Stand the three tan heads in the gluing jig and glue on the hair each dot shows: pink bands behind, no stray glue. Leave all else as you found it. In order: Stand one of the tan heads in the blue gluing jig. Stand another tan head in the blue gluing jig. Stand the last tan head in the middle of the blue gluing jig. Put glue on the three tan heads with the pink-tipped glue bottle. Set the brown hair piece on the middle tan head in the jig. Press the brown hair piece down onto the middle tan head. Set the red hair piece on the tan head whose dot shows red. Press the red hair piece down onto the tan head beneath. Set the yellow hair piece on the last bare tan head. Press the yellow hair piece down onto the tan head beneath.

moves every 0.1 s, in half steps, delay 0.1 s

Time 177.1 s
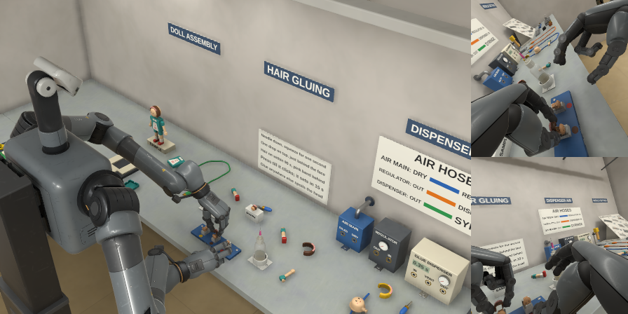C535 R480810572538543582588456482057t516510624i527584625m506584625r487540566e442760458 L480816600504600500412503547004t517469624i525440625m506456568r487459561e380745650

L500508500
L500508500
L500508500
L500508500
L500510500
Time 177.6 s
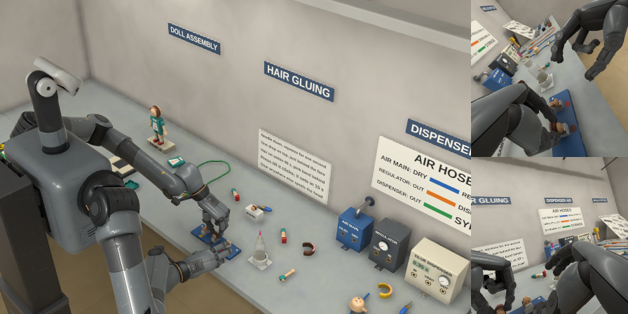C535 R480810572538543582588456482057t516510624i527584625m506584625r487540566e442760458 L480819600504600500412504548004t517469624i525440625m506456568r487459561e380746650

L500510500
hold
hold
hold
Lt501497499i500503499
Lt500501500i500501500
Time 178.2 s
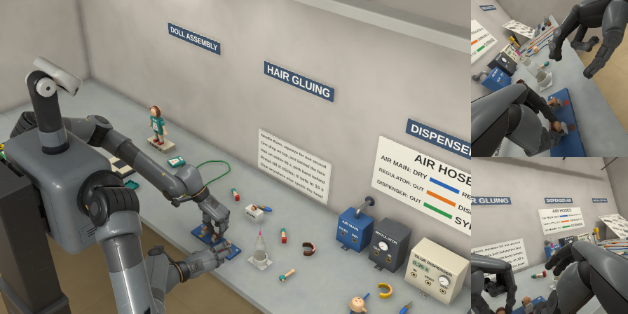C535 R480810572538543582588456482057t516510624i527584625m506584625r487540566e442760458 L480820600504600500412504547006t516470624i525440625m506456568r487459561e380747649

Li500499500
Lt500502500i500498500
Lt500502500i500498500
Lt500503500i500497500
Lt500502500
Lt501500500i500497500m500500503r500501503
Li500499500m500500505r500501504
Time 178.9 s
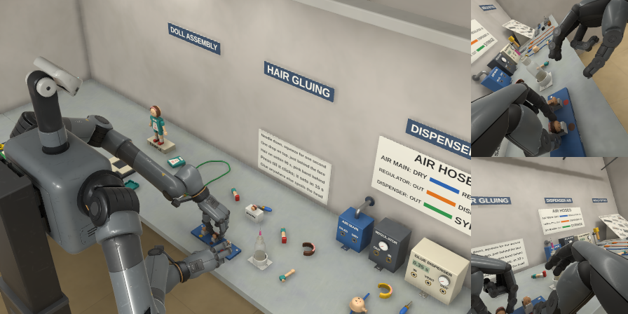C535 R480810572538543582588456482057t516510624i527584625m506584625r487540566e442760458 L480820600504600500412504547010t516473624i525436625m506456568r487459561e380747649

Lt500499500m500500505r500501505
Lm500500504
Lr500500502
hold
hold
L500490500
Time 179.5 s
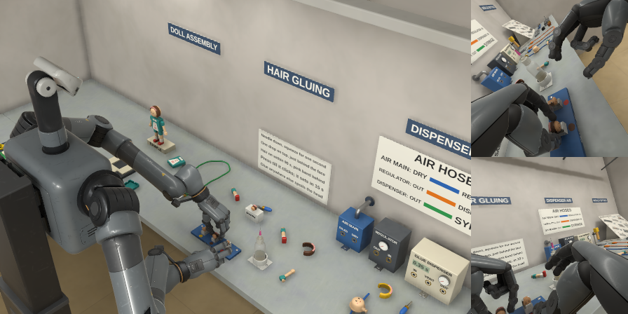C535 R480810572538543582588456482057t516510624i527584625m506584625r487540566e442760458 L480820600504600500412504547010t517472624i525435625m506456574r487460566e380747649

L499478501
L492466506
L488462510
L485480510
L485502510
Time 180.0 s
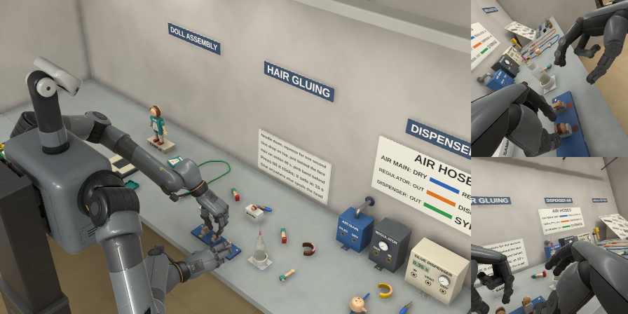C535 R480810572538543582588456482057t516510624i527584625m506584625r487540566e442760458 L479813602504600500412504547010t517472624i525435625m506456574r487460566e377743653

L489514506
L496516504
L499516501
L500516500
Li500501499
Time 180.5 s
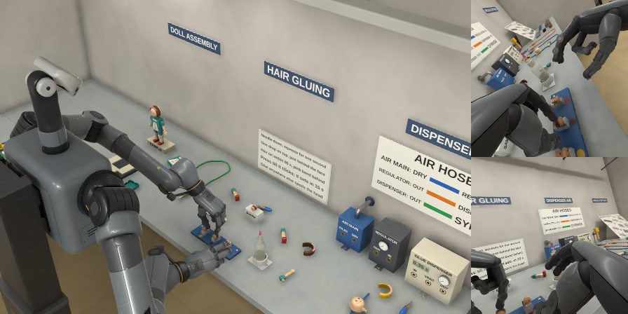C535 R480810572538543582588456482057t516510624i527584625m506584625r487540566e442760458 L477816603505600499412504548010t517472624i525434626m506456574r487460566e376745652

hold
hold
hold
L497502503t500501500i500501500
R500500503 L496492504
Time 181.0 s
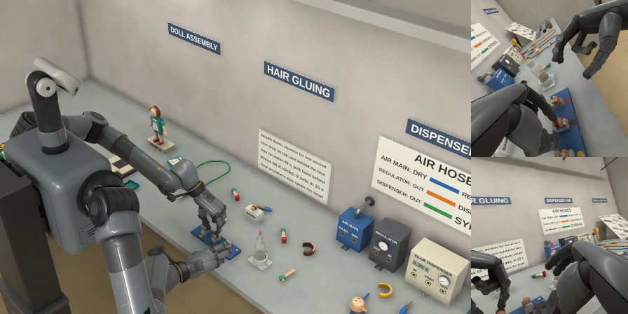C535 R480810572538543582588456482057t516510624i527584625m506584625r487540566e442761458 L477816602505600499412505548010t517472624i525434625m506456574r487460566e376745652

L499476504i500501500
L500460506
R500498497 L502452527i500499500
L501454557499500501500
R500500500 L501470586499500504500e489444526
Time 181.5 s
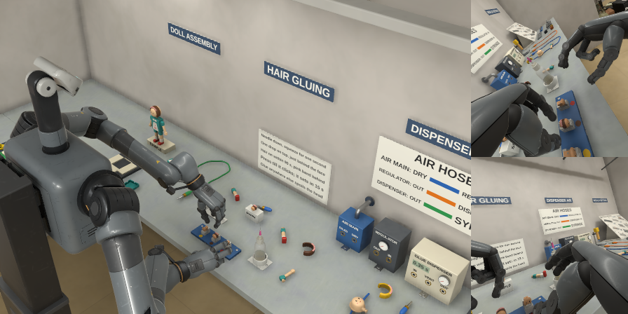C535 R480809572538543582588456482057t516510624i527584625m506584625r487540566e442760458 L477807607504600500412504547011t516473624i525435625m506456574r487460566e374738656

L498488603499500504500e489446523
L497500605500500506500e492464514
L498508592500498506500
L499520565499498504500
L498528540
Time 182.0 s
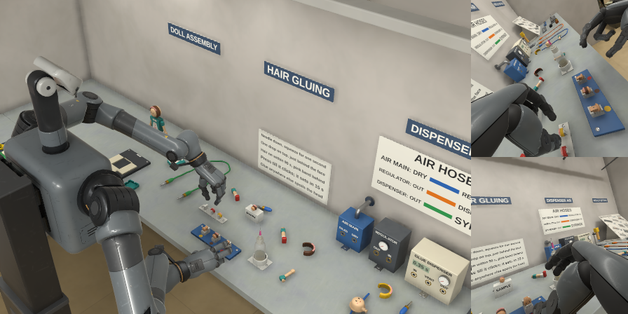C535 R480810572538543582588456482057t516510624i527584625m506584625r487540566e442760458 L477806632500600499412500547011t516473624i525434625m506456574r487460566e372730660

L499522518
hold
hold
hold
hold
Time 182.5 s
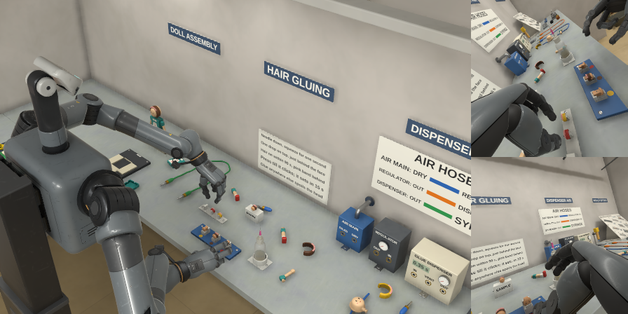C535 R480810572538543582588456482057t516510624i527584625m506584625r487540566e442760458 L476810636499600499412500547011t516473624i525434625m506456574r487460566e373731659

L500524500
L500548500500502500500
L500550497
L500536500
L500524500
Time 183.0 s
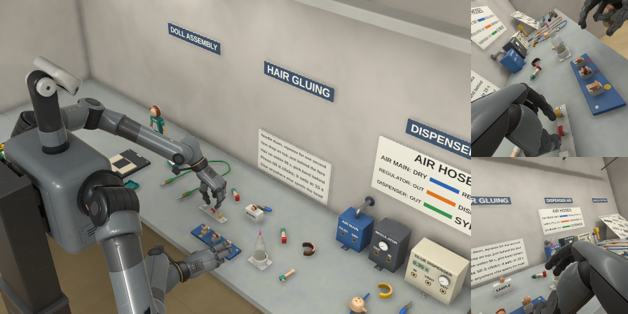C535 R481810572538543582588456482057t516510624i527584625m506584625r487540566e442760458 L476818636499600498412500548011t516473624i525434625m506456574r487460566e375736657

L500516500
L499514499
L500514500
hold
hold
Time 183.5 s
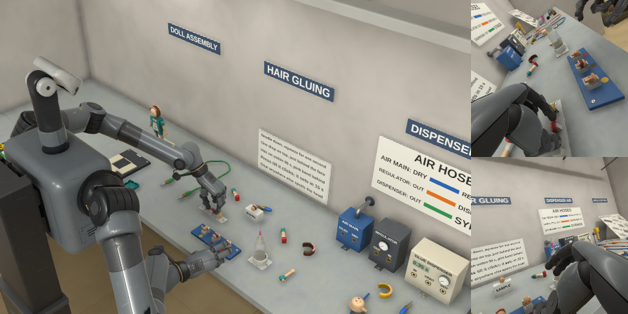C535 R480810572538543582588456482057t516510624i527584625m506584625r487540566e442760458 L476822636499600499412500547010t516473624i525436624m506456574r487460566e375738656

Li500498501
L499502499501500501500
hold
Li500498500
Li500497500
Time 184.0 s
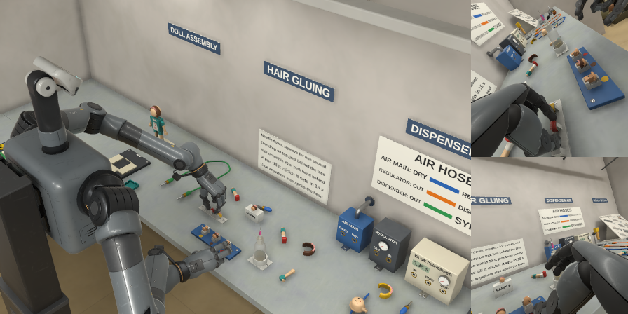C535 R480810572538543582588456482057t516510624i527584625m506584625r487540566e442760458 L476822636499600499412500547010t516473624i525436625m506456574r487460566e375738656

Lt500497500i500502500
Lt500495500i499503500
L501502499t500495500
Lt500495500i499505500
Lt500499500i500501500
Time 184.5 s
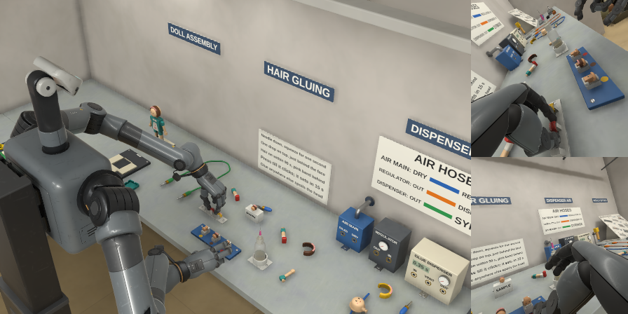C535 R481810572538543582588456482057t516510624i527584625m506584625r487540566e442760458 L476823636499600499412500547005t516469624i525438625m506456574r487460566e375738656

Lt501496499i500504499m500500499r500500499
Lt501494498i499506498m500500497r500500497
hold
L499500501t501496499i500505499m500500497r500500497
Lm500500497r500499498
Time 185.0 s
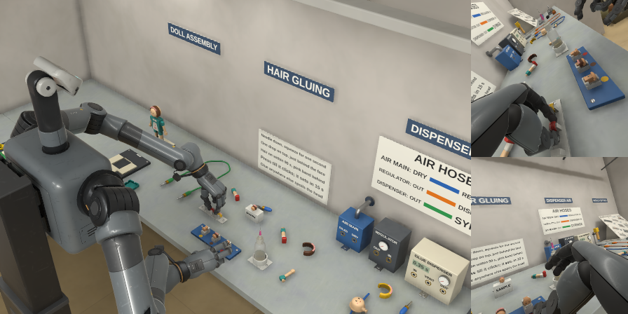C535 R481810572538543582588456482057t516510624i527584625m506584625r487540566e442760458 L476823636499600499412499547004t516468623i525439625m506456572r487460564e375738656

Lr500499498
L499498501
L499490501
L500482500e499484507
L500474500
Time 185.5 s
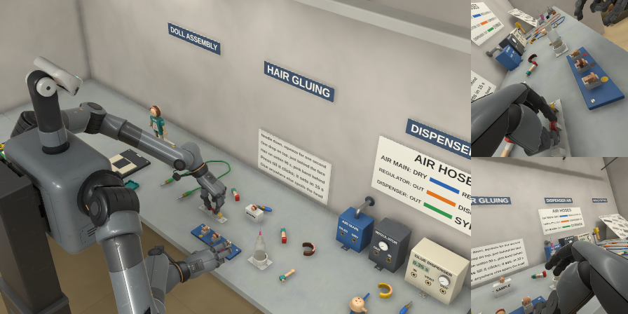C535 R481810572538543582588456482057t516510624i527584625m506584625r487540566e442760458 L476821636499600499412500547004t516468623i525439625m506456569r487459561e375737657

L501468496
L508460474
L516458446
L525468416
L531480395500498500500
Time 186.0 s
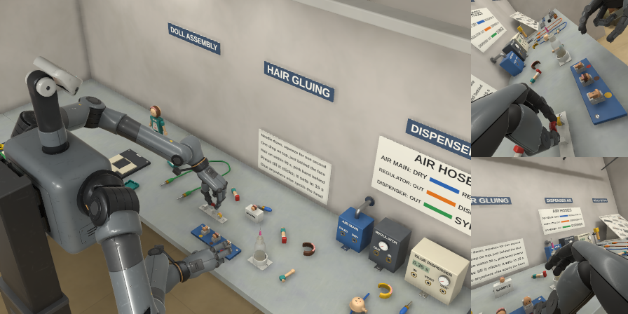C535 R480810572538543582588456482057t516510624i527584625m506584625r487540566e442760458 L478812628499600499412499547004t516468623i525439625m506456569r487459561e377734657

L535488385
L534494383500498500500
L530500393
L526506409e543522461
L518520434e532520467
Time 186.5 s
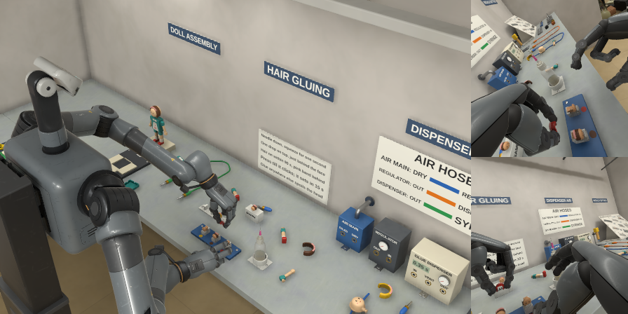C535 R481810572538543582588456482057t516510624i527584625m506584625r487540566e442760458 L487810598498600499411499546004t516468623i525439625m506456569r487459561e389740647

L512530462500498497500e518522475
L505528483e507520484
L500520497500500500500
L499512501
hold
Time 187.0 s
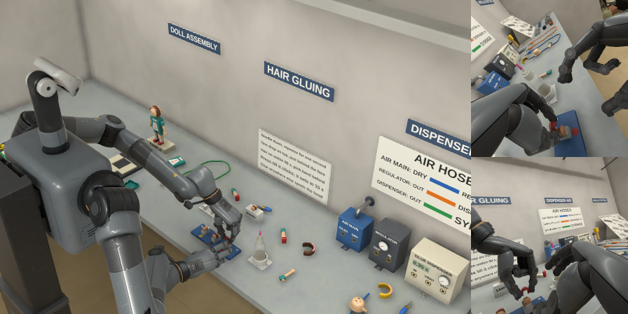C535 R481810572538543582588456482057t516510624i527584625m506584625r487540566e442761458 L489816591499600499411499545004t516468623i525439625m506456569r487459561e392743643

hold
hold
L499500501501500493500
L497500503502500486500
L497502503
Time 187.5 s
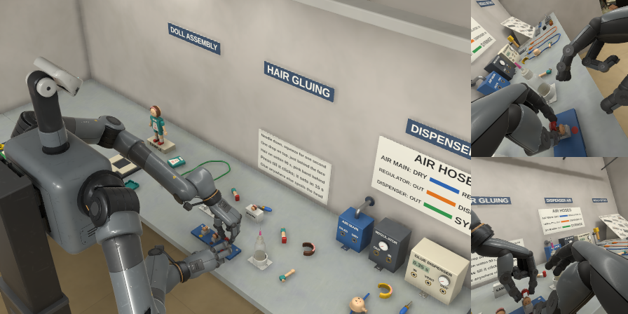C535 R481810572538543582588456482057t516510624i527584625m506584625r487540566e442761458 L489816591504600500411503545004t516468623i525439625m506456569r487459561e390745644

L499506501
L500508500
L500508497
L499510499
L500510500
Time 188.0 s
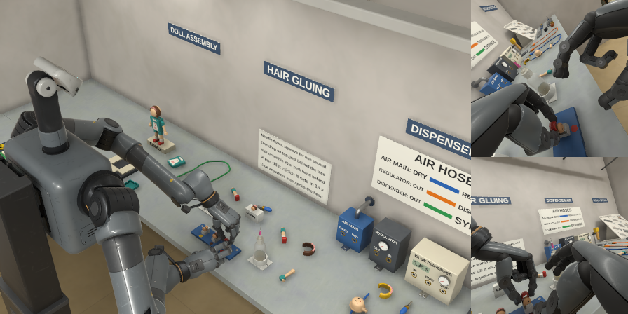C535 R481810572538543582588456482057t516510624i527584625m506584625r487540566e442761458 L489818591505600500411504546004t516468623i525439625m506456569r487459561e389747643

L500510503
L499508501
L500506500
hold
hold
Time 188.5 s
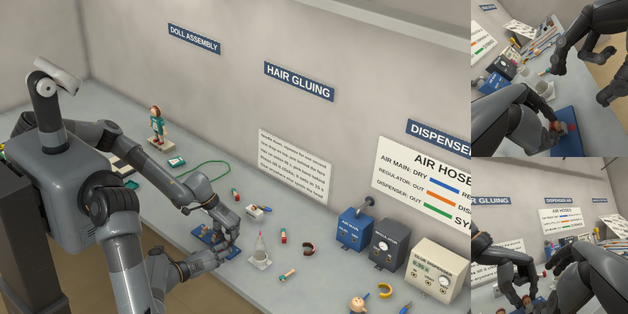C535 R480810572538543582588456482057t516510624i527584625m506584625r487540566e442761458 L489820591505600500411504545004t516468623i525439625m506456569r487459561e389748643

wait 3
Lt501498500i500503499
Lt501500500i500501500
Lt500501500i500499500
Lt500502500i500498500
Lt500502500i500497500
